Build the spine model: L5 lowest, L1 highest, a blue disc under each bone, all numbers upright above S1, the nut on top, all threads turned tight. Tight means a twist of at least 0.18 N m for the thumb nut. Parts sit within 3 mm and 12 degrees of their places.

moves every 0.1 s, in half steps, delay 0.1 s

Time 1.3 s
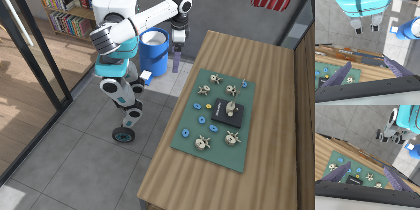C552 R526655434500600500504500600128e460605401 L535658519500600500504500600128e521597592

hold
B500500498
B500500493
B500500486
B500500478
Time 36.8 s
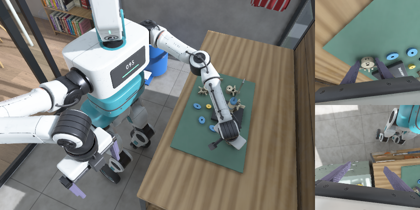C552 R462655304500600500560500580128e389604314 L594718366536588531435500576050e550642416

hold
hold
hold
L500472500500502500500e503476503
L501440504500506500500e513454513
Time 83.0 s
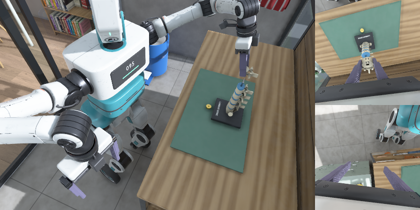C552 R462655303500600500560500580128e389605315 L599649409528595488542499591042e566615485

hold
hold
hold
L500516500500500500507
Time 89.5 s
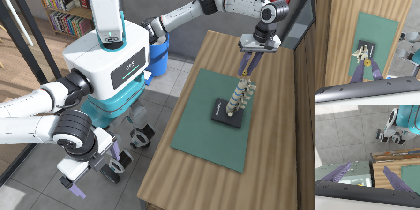C552 R462655303500600500560500580128e389605315 L598650408499600500400499499025e562604471

hold
hold
hold
hold
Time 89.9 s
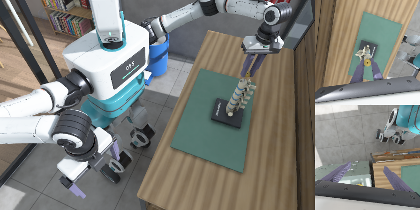C552 R462655304500600500560500580128e389605315 L600650407500600500400500495025e562604469

L500504500
L500508500
L500512500
L500512500
L500512500
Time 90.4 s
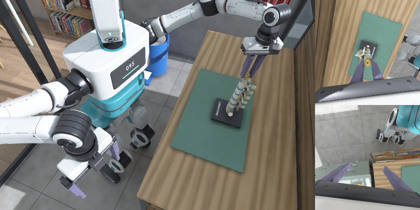C552 R462655304500600500560500580128e389605315 L600652407500600500400500495025e562605469

L500510500
L500510500
L500510500
L500512500
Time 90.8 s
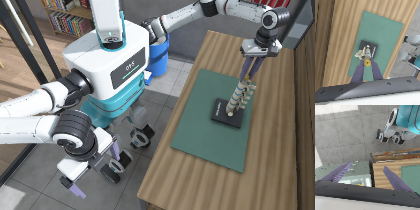C552 R462655304500600500560500580128e389605315 L600654407500600500400500495025e563606470

L500512500
L500512500
L500510500
L500510500
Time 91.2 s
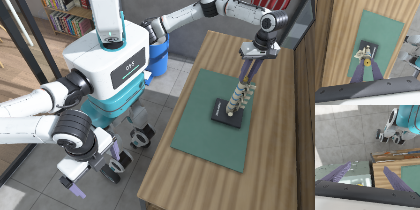C552 R462655304500600500560500580128e389605315 L600657407500600499400500495025e564607471

L500508500
hold
hold
L500504500500548500500
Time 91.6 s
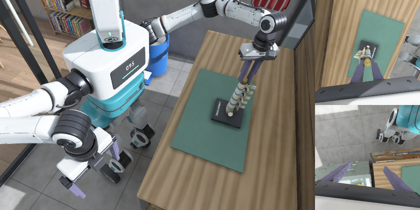C552 R461655304500600500560500580128e389605315 L600658407500600499400500495025e564608471

L500504500500598500500e502506502
L500504500500616500500
L500504500500618500500
L500504500500618500500e504510501
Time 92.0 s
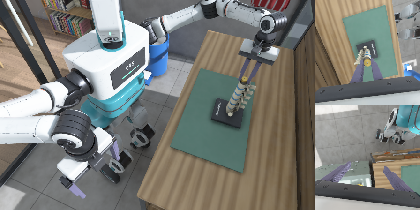C552 R461655304500600500560500580128e389605315 L600658407500600500419500558025e564609471

L500504500500618500500
L500504500500620500500
L500504500500620500500e504510501
L500504502500620500500
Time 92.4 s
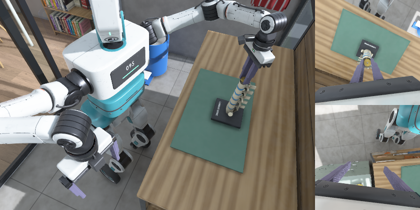C552 R462655304500600500560500580128e389605315 L600658407500600500493500600025e566611471

L500504502500618500500
L500504502500618500500e503508503
L500504500500620500500
L500504500500620500500
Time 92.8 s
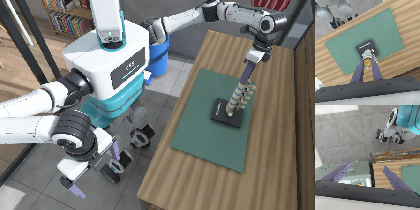C552 R461655303500600500560500580128e389605315 L600658407500600500573500569025e566613471

L500504502500618500500e503508503
L500504502500618500500
L500504502500620500500
L500504500500620500500e502506502
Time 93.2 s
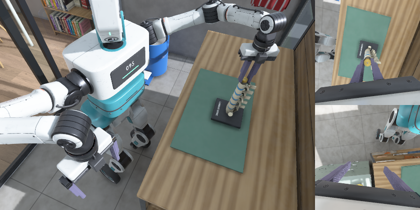C552 R461655303500600500560500580128e389605315 L600658408500600500599500488025e567614471

L500504500500618500500
L500504500500618500500
L500504500500620500500e502508502
L500504500500620500500
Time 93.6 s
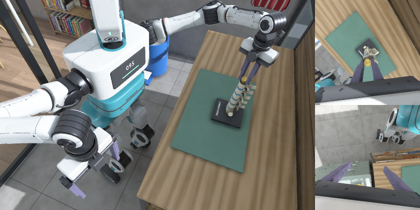C552 R462655304500600500560500580128e389605315 L600658407500600500554500416025e568616470

L500504500500618500500e497492505
L500504500500618500500
L500504500500616500500e500500500
L500504500500594500500
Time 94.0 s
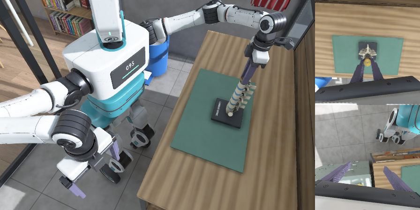C552 R461655304500600500560500580128e389605315 L600658407500600500470500405025e567616471

L500504500500568500500
L500504500500538500500
hold
hold
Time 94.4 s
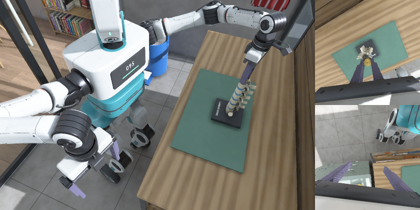C552 R461655304500600500560500580128e389605315 L600658407500600500434500425025e568616470

L500500500
hold
hold
hold
L500500500500500500511
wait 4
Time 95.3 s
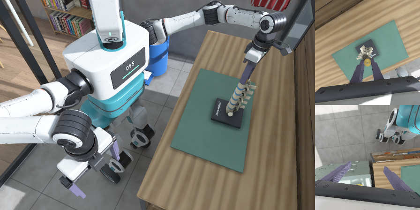C552 R462655304500600500560500580128e389605315 L600658407500600500433500425036e568616470

hold
L500500500500496500500
L500502500500462500500
L500504500500416500500
L500502502500390500500e498492500
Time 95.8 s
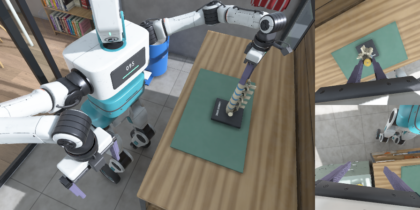C552 R462655304500600500560500580128e389605315 L600658407500600500442500418036e568617470

L500500502500384500500
L500498500500382500500
L500498500500382500500e498490498
L500500500500382500500
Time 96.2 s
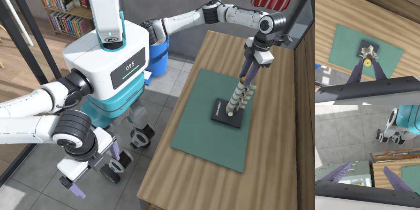C552 R461655304500600500560500580128e389605315 L600658408500600500523500403036e567616471

L498498500500382500500
L500500500500382500500e496490499
L500500500500384500500
L498500500500384500500
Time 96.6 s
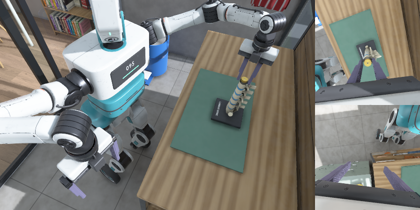C552 R462655304500600500560500580128e389605315 L600658408500600500590500456036e567614471

L500500500500382500500e496490501
L500500500500382500500
L500498500500382500500
L500500500500384500500e496490499
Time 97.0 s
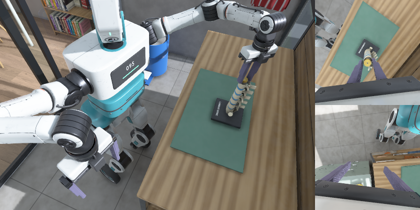C552 R462655304500600500560500580128e389605315 L600658408500600500591500541036e566612471

L500500500500384500500
L500500500498382500500e496488501
L500500500498382500500
L500500500500382500500
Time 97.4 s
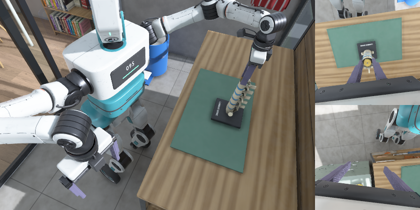C552 R462655304500600500560500580128e389605315 L600658408500600500526500596036e565610471

L500500498500382500500e494486499
L500500498500384500500
L500500500500384500500
L500500500500382500500e492488500
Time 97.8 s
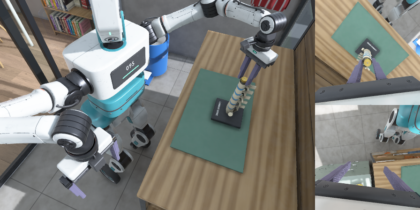C552 R462655304500600500560500580128e389605315 L600658407500600500443500582036e564607471

L500500500500384500500
L500498500500402500500
L500500500500428500479
L502502500500458500500
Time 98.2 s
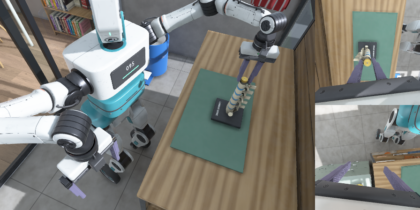C552 R461655304500600500560500580128e389605315 L600658407500600500401500513036e563605471

L500500500e495492503
hold
hold
hold
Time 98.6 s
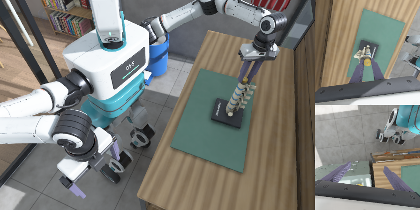C552 R462655304500600500560500580128e389605315 L600658407500600500400500495026e562604471

L500500500500504500500
L500500500500540500500
L500500500500586500500
L500500500500610500500e506512501
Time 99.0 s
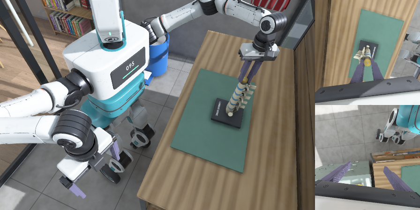C552 R462655304500600500560500580128e389605315 L600658407500600500400500507025e562605471

L500500500500616500500
L500500500500618500500
L500500500500618500500e504510501
L500500500500616500500
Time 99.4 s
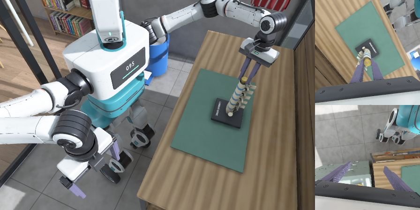C552 R462655304500600500560500580128e389605315 L600658407500600500439500579025e564608471

L500500500500616500500e504508501
L500500500500618500500
L500502500500618500500
L500502500500618502500e502508500
